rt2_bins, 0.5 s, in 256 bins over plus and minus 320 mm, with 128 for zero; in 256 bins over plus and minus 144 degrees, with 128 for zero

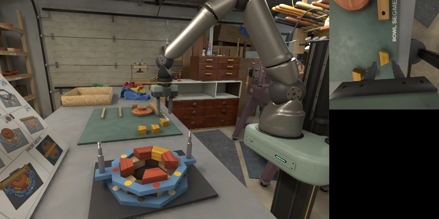R 461 -213 74, 0 1 -100, -100 -4 0, 42. Base. Camera 646 517 293, -24 -93 -27, -97 24 1

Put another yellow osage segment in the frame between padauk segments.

0 128 127 125 128 128 128 158 128 128 128
